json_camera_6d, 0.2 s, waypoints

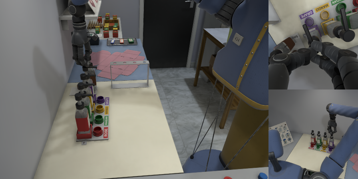R -251 -135 1029, -1 83 55, -35 51 -78, 0, tips 0 -3 173, 15 4 176, -15 3 176. Base. Camera 710, 0 -83 -55
{"arm": {"position": [-0.251, -0.135, 1.029], "rotation": [0.936, 0.202, -0.289, -0.353, 0.514, -0.782], "gripper": 0.000, "thumb": [0.000, -0.003, 0.173], "index": [0.015, 0.004, 0.176], "middle": [-0.015, 0.003, 0.176]}, "base": [0.000, 0.000, 0.000]}

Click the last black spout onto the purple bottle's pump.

{"arm": {"position": [-0.250, -0.128, 1.035], "rotation": [0.936, 0.200, -0.290, -0.352, 0.516, -0.781], "gripper": 0.000, "thumb": [0.000, 0.020, 0.158], "index": [0.015, -0.014, 0.166], "middle": [-0.015, -0.017, 0.165]}, "base": [0.000, 0.000, 0.000]}
